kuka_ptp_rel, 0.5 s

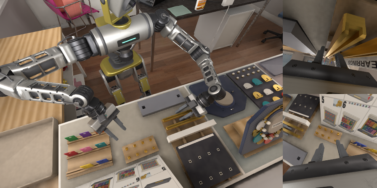R joints 121 75 -122 131 72 -52 39, 437 -234 958, 56 25 -79, 41 -91 0, 40. L joints 53 34 -54 79 103 -78 109, 478 82 845, -15 -73 -67, 98 -20 0, 34. Torso joints 359. Base. Camera 633 -225 1491, -49 26 -83, 51 86 -3

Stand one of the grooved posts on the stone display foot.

L: GRIP(0.0)
